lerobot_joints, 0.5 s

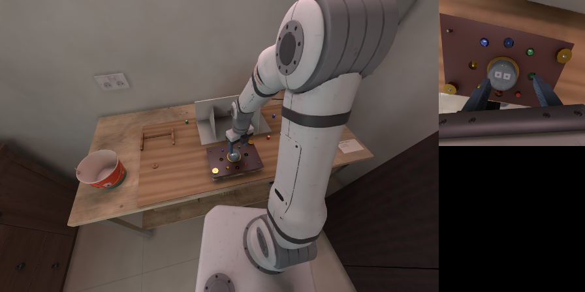R joints -16 19 129 -1 33 -17, 433 106 940, -2 -2 -100, 57 -82 0, 68. Torso joints 521. Base. Head 5 54. Camera -3 157 1543, 59 5 -81, 8 -100 0
{"j1.pos": -16.2, "j2.pos": 19.0, "j3.pos": 129.2, "j4.pos": -1.1, "j5.pos": 33.4, "j6.pos": -17.5, "grip.pos": 62, "t1.pos": 521.1, "forward.pos": 0.0, "left.pos": 0.0, "turn_left.pos": 0.0, "pan.pos": 4.8, "tilt.pos": 54.0}

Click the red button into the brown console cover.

{"j1.pos": -2.2, "j2.pos": 23.4, "j3.pos": 118.4, "j4.pos": -0.1, "j5.pos": 38.7, "j6.pos": -28.6, "grip.pos": 62, "t1.pos": 521.1, "forward.pos": -0.2, "left.pos": 0.0, "turn_left.pos": 0.0, "pan.pos": 4.7, "tilt.pos": 54.0}
